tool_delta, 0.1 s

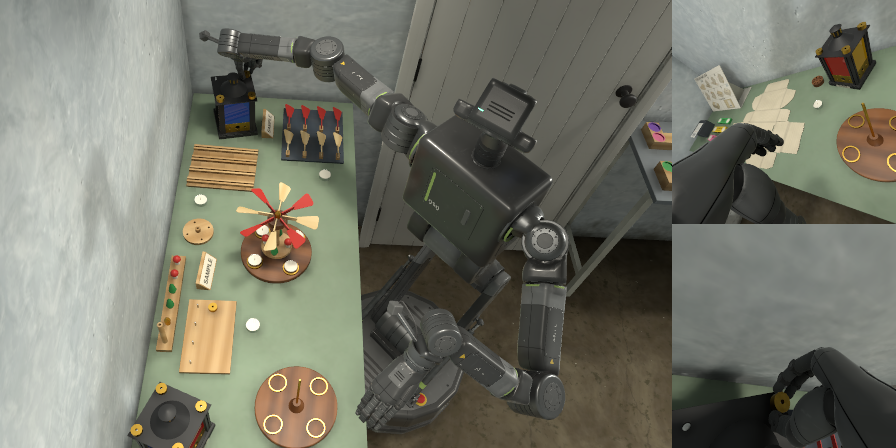R -162 1343 1532, 1 100 0, 41 -1 91, 20, tips 14 29 124, 24 63 125, 6 66 125, -10 41 57, -22 41 52. L 221 1235 433, 0 100 0, 74 0 67, 96, tips 15 12 123, 21 -106 124, 4 -106 125, -13 -107 122, -28 -104 102. Base. Camera 1521, 8 81 57, 99 -10 0

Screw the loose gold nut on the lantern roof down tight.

R500500500500500463505t500498500i499503500m500502500r500500500l501500500 L500500500 B500500500
